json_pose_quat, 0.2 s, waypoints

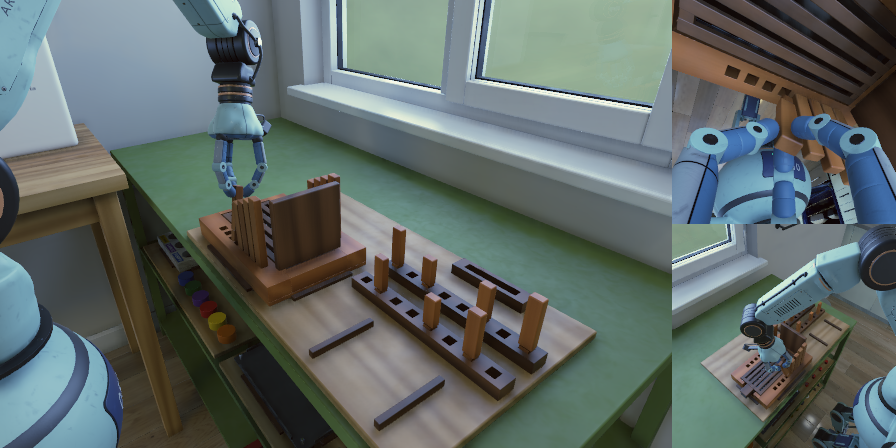R 347 191 148, -24 -26 -94, 2 -96 26, 13, tips 0 -14 146, 14 8 147, -12 7 146. Base. Camera 72 -510 466, 51 72 -47, 81 -58 -2
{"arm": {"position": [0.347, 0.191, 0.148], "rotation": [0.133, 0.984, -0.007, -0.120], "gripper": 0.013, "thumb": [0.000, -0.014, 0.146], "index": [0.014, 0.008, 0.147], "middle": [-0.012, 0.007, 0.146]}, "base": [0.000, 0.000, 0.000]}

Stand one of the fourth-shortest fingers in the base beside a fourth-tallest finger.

{"arm": {"position": [0.350, 0.194, 0.143], "rotation": [0.134, 0.984, -0.009, -0.119], "gripper": 0.000, "thumb": [0.000, -0.012, 0.146], "index": [0.008, 0.006, 0.144], "middle": [-0.007, 0.006, 0.143]}}
